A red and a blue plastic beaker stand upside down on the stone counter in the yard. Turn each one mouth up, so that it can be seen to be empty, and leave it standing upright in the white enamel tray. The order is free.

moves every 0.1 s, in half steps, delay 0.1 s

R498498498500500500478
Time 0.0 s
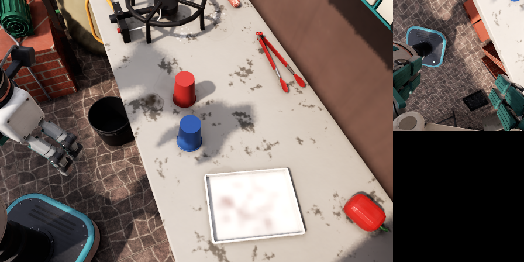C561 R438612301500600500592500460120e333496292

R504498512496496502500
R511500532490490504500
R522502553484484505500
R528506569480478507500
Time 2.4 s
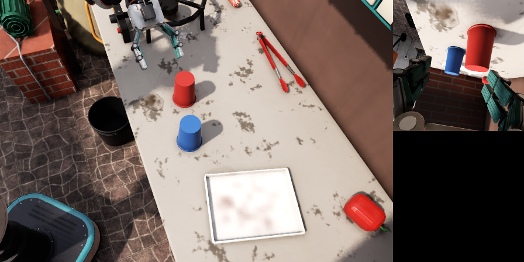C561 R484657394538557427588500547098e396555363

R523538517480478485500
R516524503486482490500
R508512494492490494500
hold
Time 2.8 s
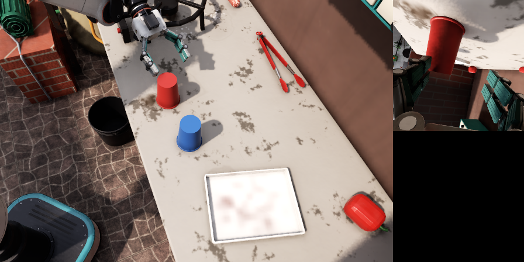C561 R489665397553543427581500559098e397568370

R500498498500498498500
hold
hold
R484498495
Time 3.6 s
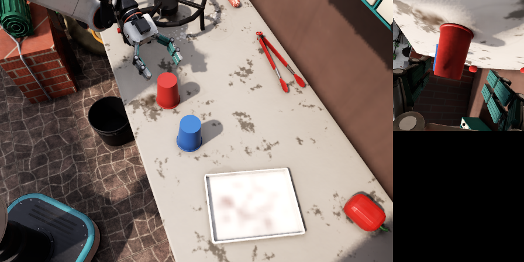C561 R482666394555542428580500560098e394566370

R516526450
R523522459
R519514471
R509506484
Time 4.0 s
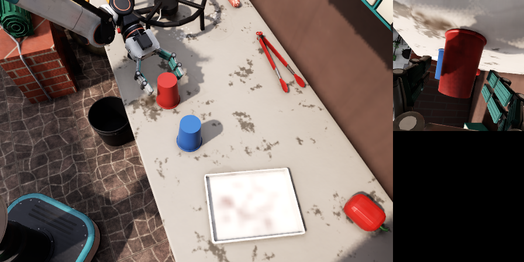C561 R485672385555542427580500560098e398566368

hold
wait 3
R498496498
R498494498
hold
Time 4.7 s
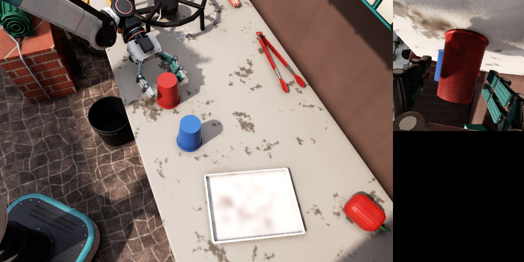C561 R486673384554542427580500560098e399567367

R498494498
R498496498
hold
R498498498502500500463
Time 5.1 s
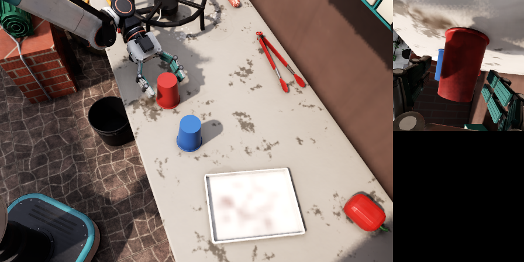C561 R486672384554542427580500560098e399567367

hold
hold
hold
hold
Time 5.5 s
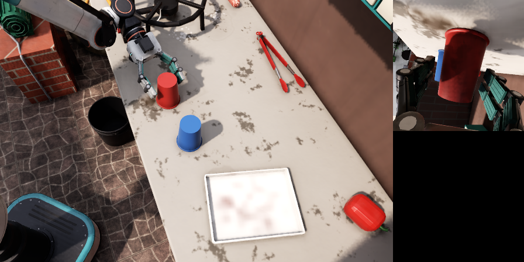C561 R486672384554543428580500560077e399566367

hold
R498494500
R498486500506502506496
R500478500516504513500
R504474500523506517500
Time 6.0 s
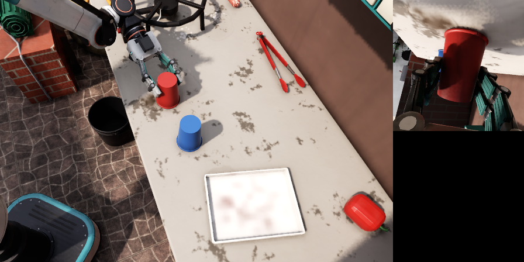C561 R486671384553545428580500559064e398565366

R508474504527508519500
R508478506529508521500
R510480506531508521500
R512482508531508519500
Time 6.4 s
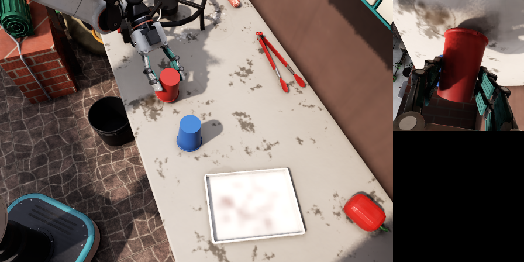C561 R487667385542565436584500555064e399554360

R514486510531506519500
R516490511533506519500
R516492511533508519500
R516496511531508519500
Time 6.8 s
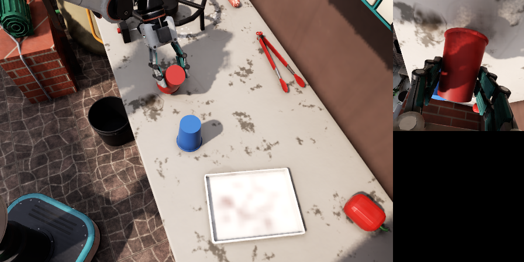C561 R491665387527584452587500550064e401547352

R518500513533508517500
R518502513533508517500
R518504513533506517500
R516508513534506515500
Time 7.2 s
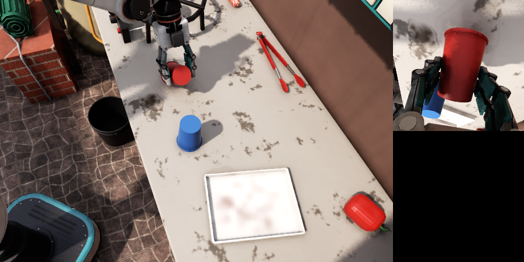C561 R495665390513595473590500544064e405545345

R516512511536508515500
R516514511536508515500
R516518511536508515500
R514522508536508515500
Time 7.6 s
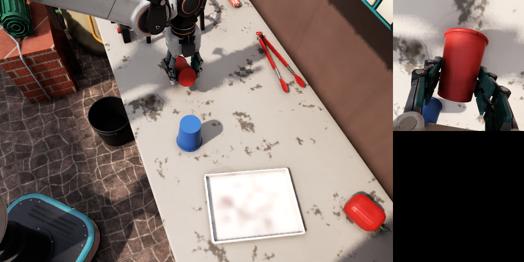C561 R499668393501600498592500539064e411547339

R512524506536508513500
R512526506534508513500
R510526506534508513500
R506526504532506511500
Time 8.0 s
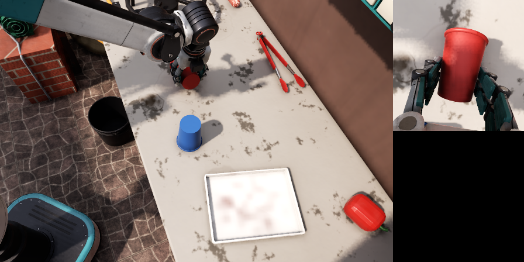C561 R502673395491597524594500533064e417552334

R502524500528506509500
R500522500520504507500
R502518500512502502500
R500510500506502502500
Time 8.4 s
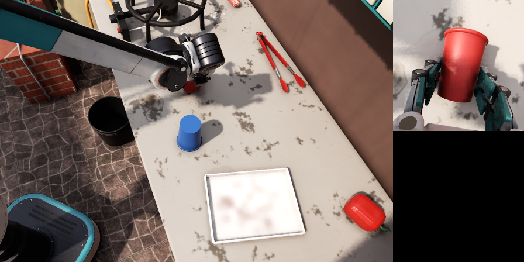C561 R504679396486589544596500529064e422558330

hold
R496498498
hold
R498498500500500498523
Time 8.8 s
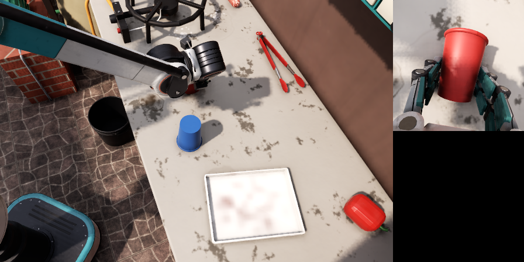C561 R504681396486588546596501528064e423560329

hold
hold
hold
hold
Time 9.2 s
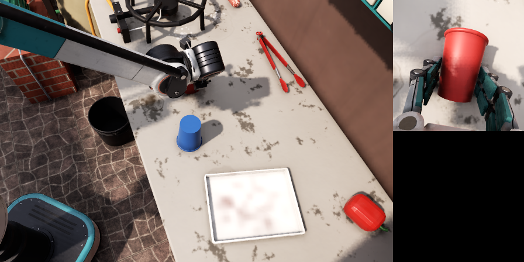C561 R504681396487588546596500528075e423560329

hold
R496496498498500500500
R496494502492500498500
R496492506482500493500
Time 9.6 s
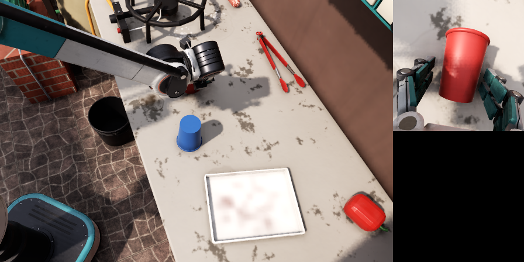C561 R504681396487588546596500528087e423560329

R494492510472500491500
R492494512466500489500
R494494514464500487500
R494494512464500487500
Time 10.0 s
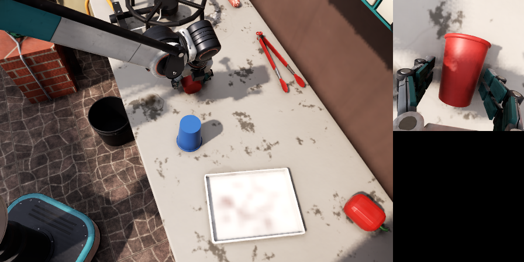C561 R503680398491595528596500528087e420558335

R494494512462500487500
R494496512462500487500
R492498514464500487500
R492500514464500489500
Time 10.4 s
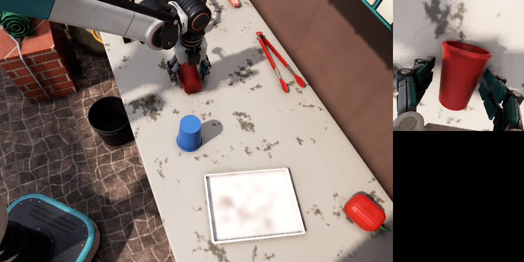C561 R503680401500600501596500528087e415559344

R494502512462500489500
R494502512464500487500
R494500510470500489500
R494500506478500493500
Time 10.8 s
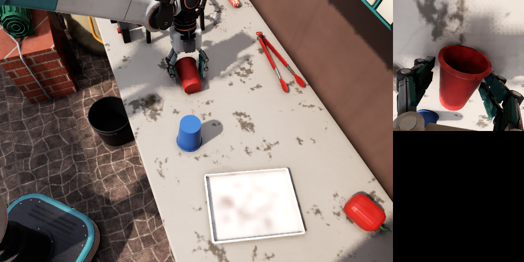C561 R502681404508596475596500528087e412567353

R496500502488500496500
R496498500
hold
hold
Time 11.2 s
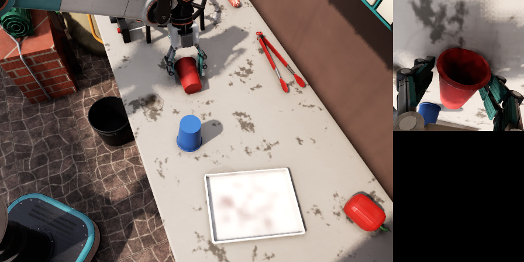C561 R501681405511593465596500528087e411572357

R498496500500500500478
hold
hold
hold
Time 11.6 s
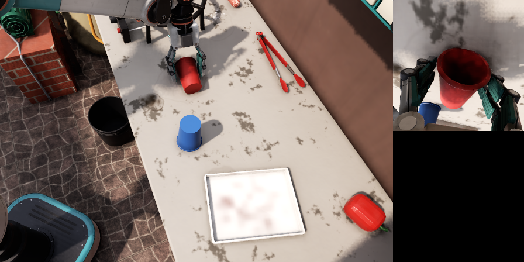C561 R501681405511593465596500528073e411572357

hold
hold
R500496498502500500496
R512488496508504502500
R526478491516510505500
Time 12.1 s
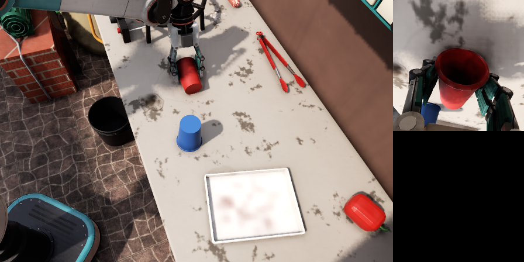C561 R502681405510593466596500528069e411572357

R537470479524514507500
R539466465530516507500
R544464451532518505500
R550464440532520505500
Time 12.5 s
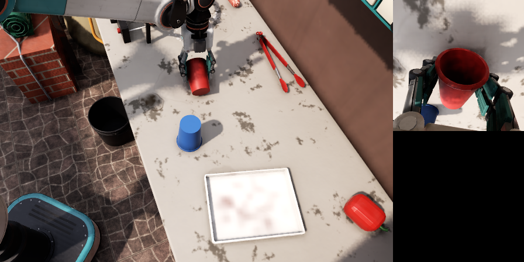C561 R510675399503598483598500517069e416568349

R554466430534518505500
R557468422534518503500
R555470416532518501500
R555472414530518499500
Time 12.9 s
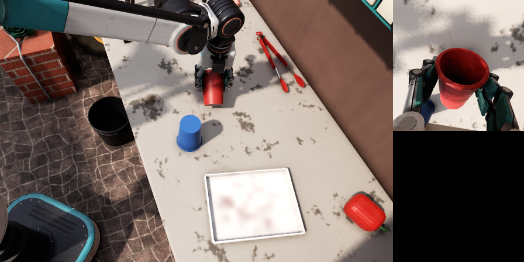C561 R522669383500600507600500503069e421560334

R553474412528516499500
R553476412526516499500
R553478410526516499500
R551480408528516497500
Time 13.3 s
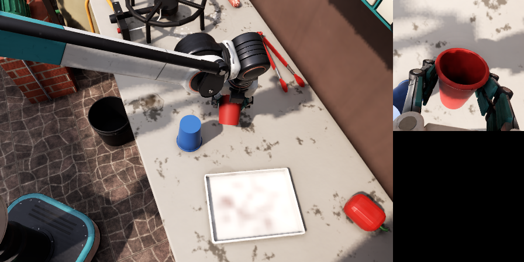C561 R534664364503596528600500490069e425557319

R549482408528516495500
R547484408526516495500
R547486406526516495500
R545488405528516493500
